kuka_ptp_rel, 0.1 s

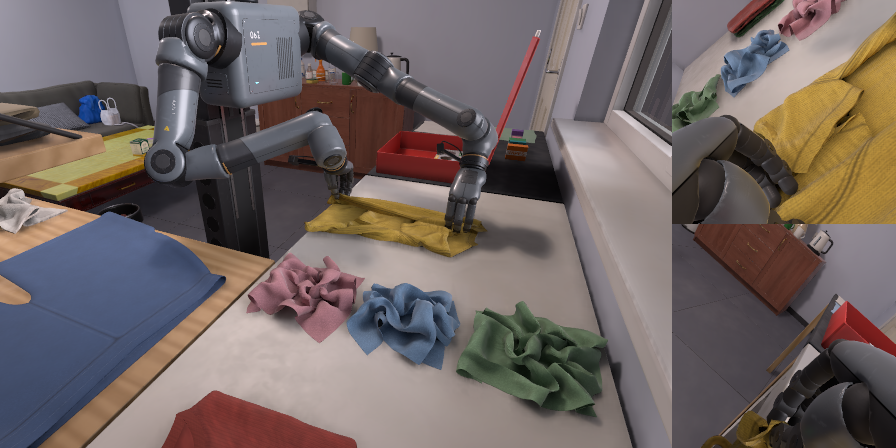R joints 4 32 -30 124 72 -83 -59, 353 -42 796, -5 17 -98, -27 94 18, 0, tips 16 44 121, 24 57 125, 6 58 124, -13 51 121. L joints 69 5 -47 21 91 -61 -70, 674 -15 779, -1 -1 -100, -14 99 -1, 20, tips 17 -29 123, 25 -66 124, 6 -65 124, -14 -61 121. Torso joints 639. Base. Camera 840 -844 1199, -46 75 -47, 85 52 0

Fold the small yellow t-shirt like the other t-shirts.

R: PTP_REL {A1 -0.08, A2 0.02, A3 -0.01, A4 0.02, A5 -0.03, A6 0.03, A7 -0.05}
R: SET_thumb({thumb_x -0.6, thumb_y -0.9, thumb_z 1.2})
R: SET_index({index_x 0.0, index_y 0.9, index_z 1.0})
L: GRIP(21.6)
